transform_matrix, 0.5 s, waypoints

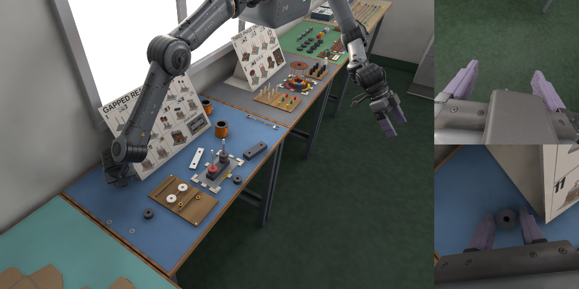R -80 -751 24, -44 18 -88, 37 93 0, 43. L 563 1 175, 71 1 -71, 0 -100 0, 94. Base. Camera 647 -1016 799, -52 54 -66, 73 68 -1
right matrix: -0.820 0.371 -0.436 -0.080 0.326 0.929 0.178 -0.751 0.471 0.004 -0.882 0.024; gripper: 0.043
left matrix: 0.709 0.003 0.705 0.563 -0.001 -1.000 0.006 0.001 0.705 -0.005 -0.709 0.175; gripper: 0.094
base: 0.000 0.000 0.000

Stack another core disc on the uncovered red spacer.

right matrix: -0.820 0.370 -0.437 -0.080 0.326 0.929 0.175 -0.752 0.470 0.001 -0.883 0.019; gripper: 0.027
left matrix: 0.709 0.003 0.705 0.563 -0.001 -1.000 0.005 0.000 0.705 -0.004 -0.709 0.175
